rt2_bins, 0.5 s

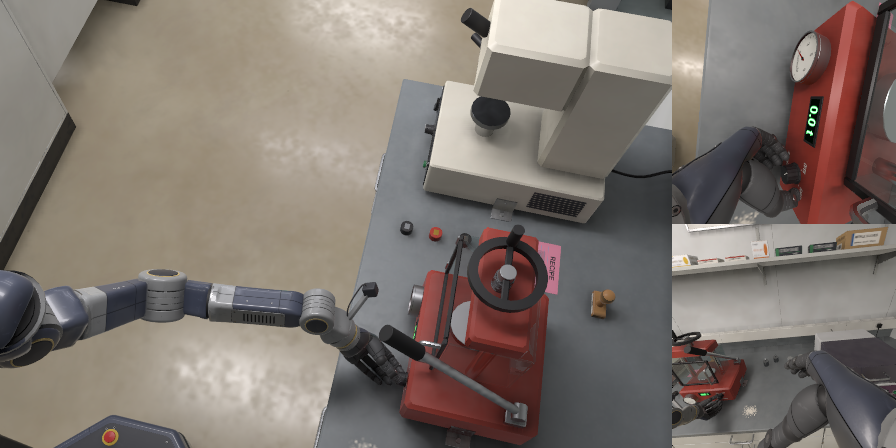R 390 -24 1341, 30 62 -73, 94 -32 11, 96, tips 15 -12 123, 21 106 124, 4 106 125, -13 107 122, -28 104 102. L 679 370 932, 82 -51 -26, 0 -45 89, 41, tips 15 -19 125, 21 -74 125, 4 -74 126, -12 -75 122, -27 -77 110. Camera 608 5 2260, -9 45 -89, 97 22 2

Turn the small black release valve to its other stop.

0 128 128 128 128 128 128 0 128 128 128 128 128 128 128 128 128 128 128 128 128 128 128 129 128 129 128 128 128 176 128 123 128 128 131 128 128 133 128 128 132 128 128 130 128
